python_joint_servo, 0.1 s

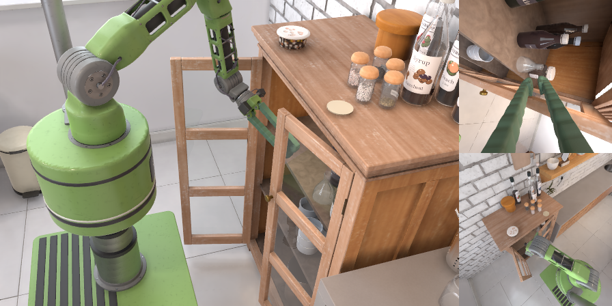R joints -24 58 111 86 -59 -114, 668 -35 999, 48 -72 -50, 44 -29 85, 14. Torso joints 155. Camera 136 -1078 1898, 23 75 -62, 96 -28 2
arm.servo_j([-0.415, 1.008, 1.943, 1.509, -1.027, -1.992])
arm.gripper.move(0.014)
torso.move(0.155)

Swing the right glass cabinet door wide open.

arm.servo_j([-0.446, 0.993, 2.050, 1.541, -1.036, -1.908])
